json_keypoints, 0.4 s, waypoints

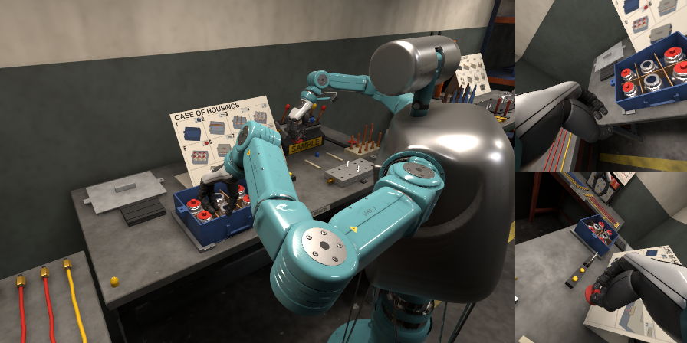R 474 -255 1014, -1 -1 -100, 47 88 -1, 5, tips 15 34 124, 21 55 125, 4 53 125. L 468 303 1033, 0 0 -100, -100 0 0, 22, tips 15 -28 124, 21 -65 126, 4 -66 126. Base. Camera 116 828 1463, 39 -80 -47, -90 -44 0
{"right": {"points": [474.7, -254.5, 1134.3, 467.9, -266.0, 1014.4, 479.6, -244.2, 1014.2], "thumb": [14.8, 34.0, 124.2], "index": [21.1, 54.7, 125.5], "middle": [4.1, 52.9, 125.1]}, "left": {"points": [467.9, 302.2, 1152.6, 447.1, 302.5, 1032.5, 489.3, 302.5, 1032.6], "thumb": [15.4, -28.2, 124.4], "index": [20.9, -65.0, 125.5], "middle": [4.3, -65.8, 125.5]}, "base": [0.0, 0.0, 0.000]}

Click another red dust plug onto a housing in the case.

{"right": {"points": [521.0, -110.8, 1132.3, 515.1, -119.4, 1012.4, 526.5, -103.0, 1012.3], "thumb": [16.8, 49.1, 119.2], "index": [20.0, 43.7, 121.5], "middle": [4.5, 48.3, 123.0]}, "left": {"points": [468.0, 302.4, 1152.3, 447.2, 302.7, 1032.2, 489.3, 302.7, 1032.3], "thumb": [15.2, -27.9, 124.4], "index": [21.0, -65.7, 125.6], "middle": [4.3, -66.0, 125.6]}, "base": [-0.2, 0.1, 0.000]}
